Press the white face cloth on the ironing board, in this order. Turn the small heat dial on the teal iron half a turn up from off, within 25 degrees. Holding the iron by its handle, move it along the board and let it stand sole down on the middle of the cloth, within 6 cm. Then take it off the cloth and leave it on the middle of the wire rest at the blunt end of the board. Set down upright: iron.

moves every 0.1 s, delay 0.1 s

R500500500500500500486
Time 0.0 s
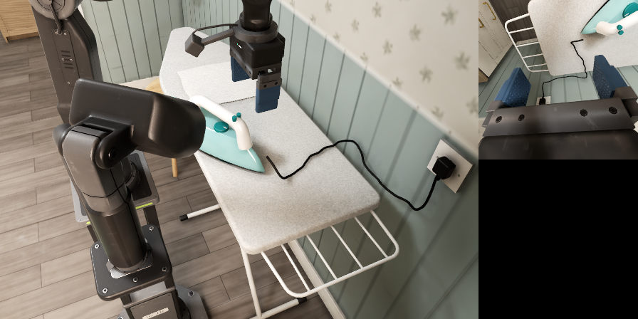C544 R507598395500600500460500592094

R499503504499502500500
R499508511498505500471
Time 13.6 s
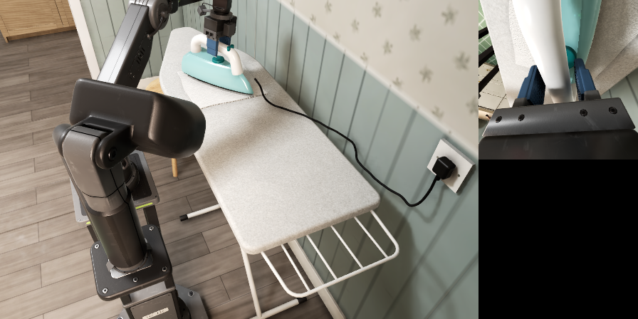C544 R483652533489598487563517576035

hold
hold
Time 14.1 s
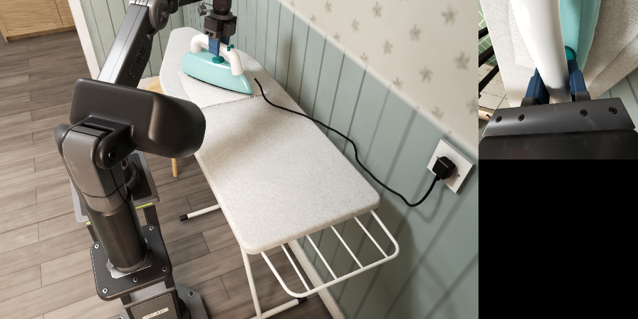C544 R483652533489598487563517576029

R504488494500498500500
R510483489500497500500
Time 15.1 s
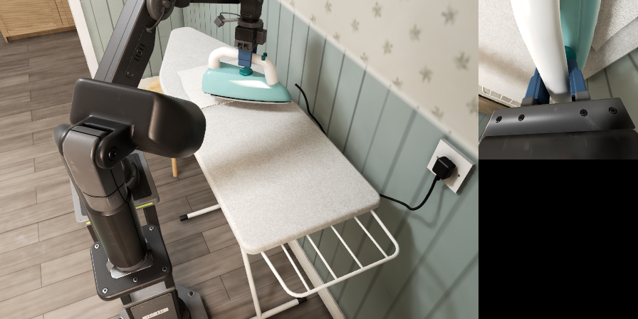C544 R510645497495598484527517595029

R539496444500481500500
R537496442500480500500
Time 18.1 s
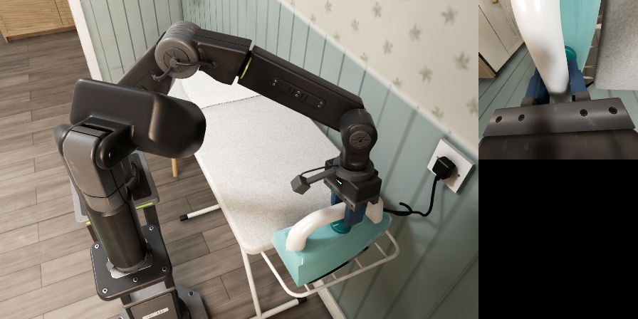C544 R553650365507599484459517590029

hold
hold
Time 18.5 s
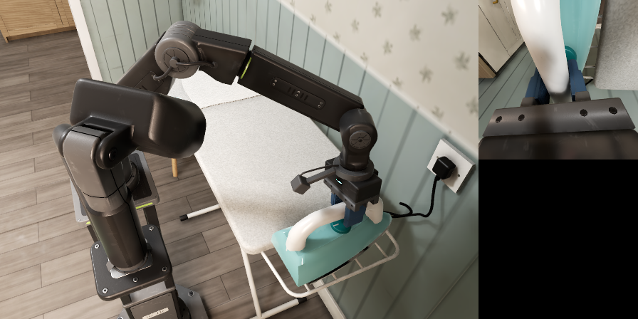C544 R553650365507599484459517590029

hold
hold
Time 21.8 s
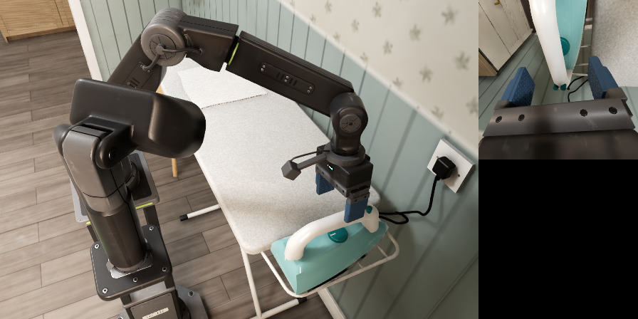C544 R546641369507598484460518590080

R470472510
R475476509
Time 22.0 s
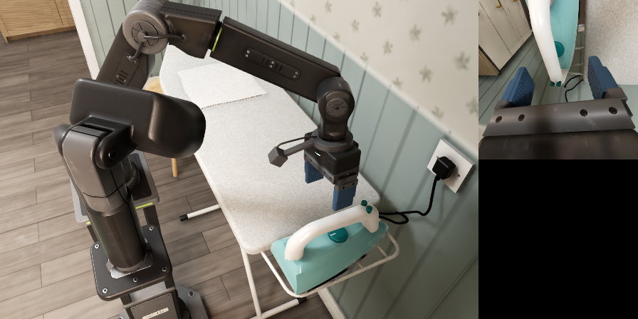C544 R541636371507598484460518590080

R482483506
R489491503
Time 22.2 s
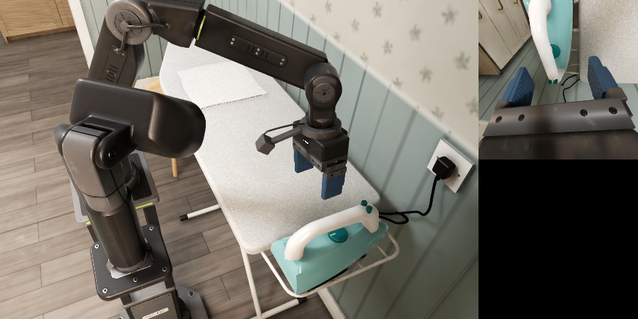C544 R536631373507598484460518590080

hold
hold
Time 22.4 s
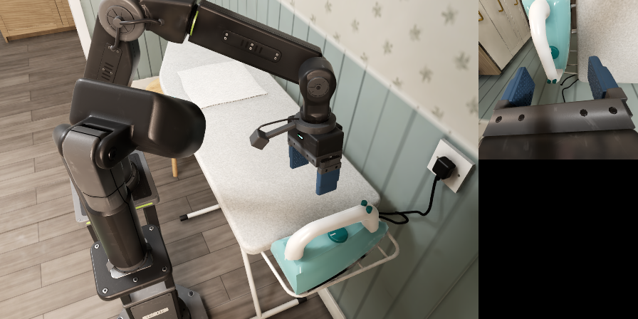C544 R534630373507598484460518590080

hold
R500500500
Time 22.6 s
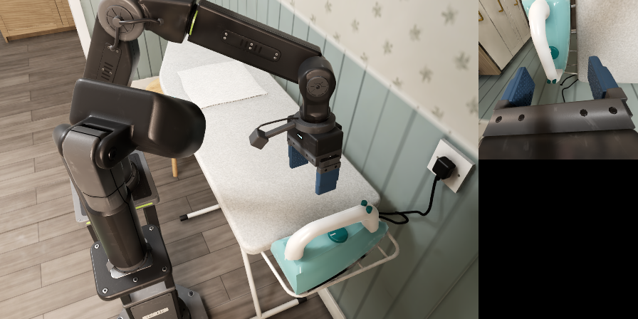C544 R534630373507598484460518590080

hold
hold
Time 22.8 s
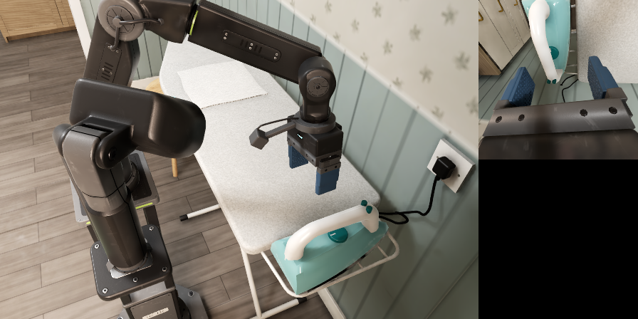C544 R534630373507598484460518590080

hold
hold
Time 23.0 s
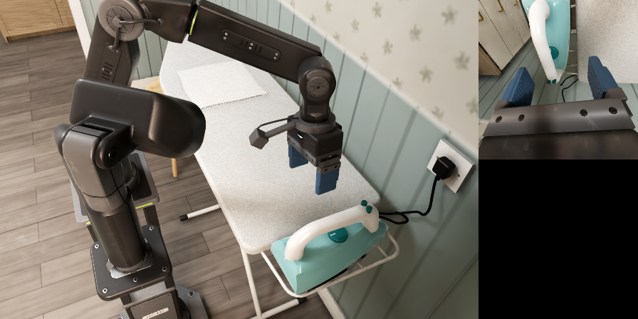C544 R534630373507598484460518590080

hold
hold
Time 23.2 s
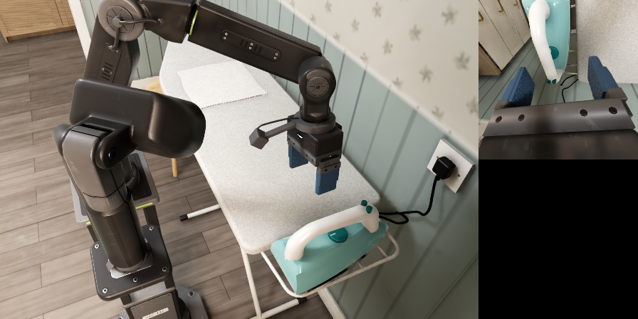C544 R534630373507598484460518590080

done
